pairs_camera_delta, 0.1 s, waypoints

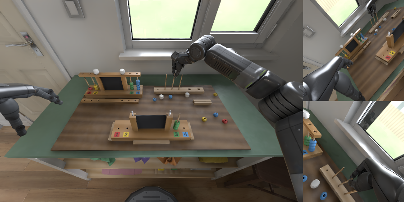R 133 -155 619, -4 62 78, -35 -74 57, 0, tips 15 35 125, 17 51 126, 6 44 73, -10 40 66, -21 39 59. L -333 42 328, 0 69 72, -26 70 -67, 96, tips 15 12 123, 21 -106 124, 4 -106 125, -13 -107 122, -28 -104 102. Base. Head 0 37. Camera 488, 0 -69 -72

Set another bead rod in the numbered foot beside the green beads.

R: position x=+2 y=-7 z=-64 grip=+1 thumb thumb_x=+2 thumb_y=+9 thumb_z=-3 index index_x=+1 index_y=-5 index_z=-2 middle middle_x=+0 middle_y=+0 middle_z=-4 ring ring_x=+0 ring_y=+0 ring_z=-4 little little_x=+0 little_y=+0 little_z=-4 | L: position x=+0 y=+0 z=-1 rotation rx=+0.1 ry=-0.2 rz=-0.2 | base forward=+0 left=+0 turn_left=+0.0 | head pan=-0.5 tilt=+0.2
